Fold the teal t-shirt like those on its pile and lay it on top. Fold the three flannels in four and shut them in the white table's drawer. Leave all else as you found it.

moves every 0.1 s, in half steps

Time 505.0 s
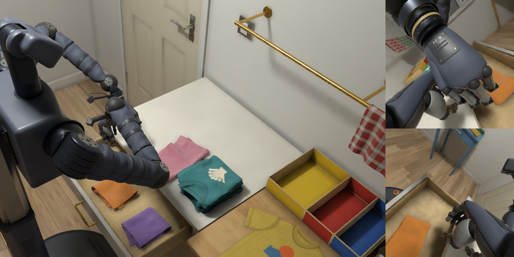C544 R432804533517596479438528574025t515527624i521567625m504567625r488568621l473569609e483769464 L448804547514598484437521575025t515473625i521433626m504433625r487433622l472430609e366721600

Le523466501
Le526472498
Le526470498
R499504493503500503500t500492500i500508500m500508500r500508500l500508500 L511498506501496501500t500507500i500493500m500493500r500493500l500494500
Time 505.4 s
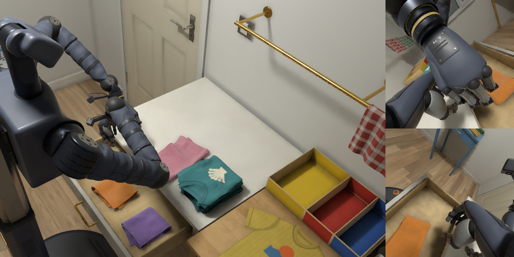C544 R432803533517596479438527574025t515527624i521567625m504567625r488568621l473569609e483769464 L448804547514598484437521575025t515473625i521433626m504433625r487433622l472430609e371714600

R500512479507500507500t500483500i500517500m500516500r500513501l500516500 L533494516504482507500t500511500i500489500m500489500r500489500l500489500
R500520467510500508500t500477500i500523500m500518501r500519501l500522499 L550490522505472509500
R502522463512500508500t500481500i500518500m500518500r500516500l500517498 L557490521507468510500
R500524465512500511500r500513499 L556492520507468510500
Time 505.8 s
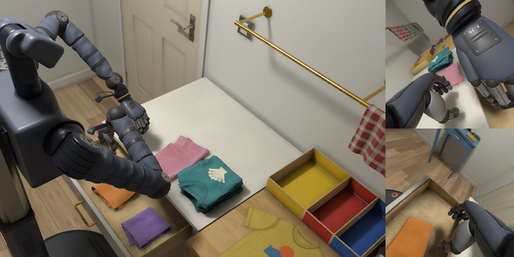C544 R431807528512598485437519575069t515505625i521590626m504587626r487587622l472593608e485772454 L457802551510599489424515563046t515484625i521422626m504423625r487422622l472420609e381706597

R500524467511500509500 L554494518507468510500
R500522470510500508500 L549494515507470507500
R500520476510500508500 L539496510505474506500
R501518480508500506500 L532498506505478506500
